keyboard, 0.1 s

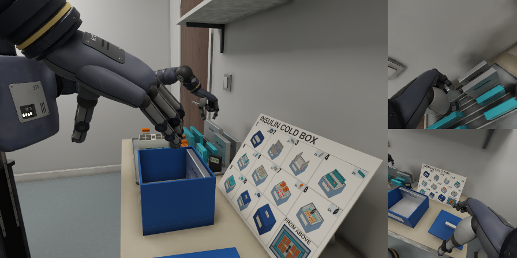R -87 91 303, -10 91 39, 97 0 25, 96, tips 15 -12 123, 21 106 124, 4 106 125, -13 107 122, -28 104 102. L 73 241 1050, 5 100 2, -96 5 -26, 18, tips 15 -24 124, 15 -69 125, 7 -43 74, -10 -40 66, -22 -39 59. Base. Camera 435, 0 27 96, 100 -2 0

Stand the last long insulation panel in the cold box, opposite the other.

L> d5 f2 w24 j1 x1
